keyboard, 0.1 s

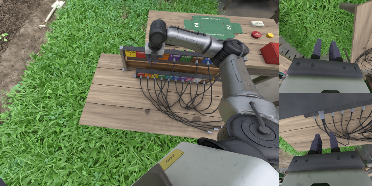R 78 479 397, 0 100 0, 99 0 -11, 25. L -466 408 -175, 0 100 0, 57 0 82, 25. Base. Head -35 69. Camera 741, 0 93 36, 100 0 0

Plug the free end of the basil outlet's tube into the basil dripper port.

-
